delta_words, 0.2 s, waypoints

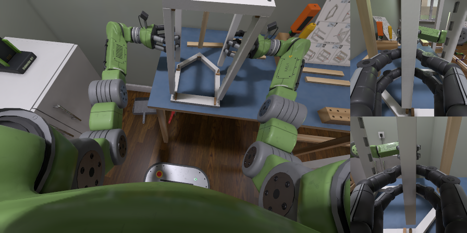R 216 373 503, -99 1 14, 14 0 99, 14, tips 19 -15 146, 18 16 146, -18 16 146, -18 -14 146. L 12 375 533, 99 -1 -14, -14 0 -99, 14, tips 18 15 146, 18 -16 146, -18 -16 146, -18 14 145. Base. Camera 550, 1 90 43, 100 -1 0

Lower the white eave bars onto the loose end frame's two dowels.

R right 9 down 1 near 2 tipleft 1 close 14t500539473i499447454m499448458r499550458 L right 8 up 2 near 1 tipleft 1 close 14t500461473i500553455m500552455r500451461 B500501500
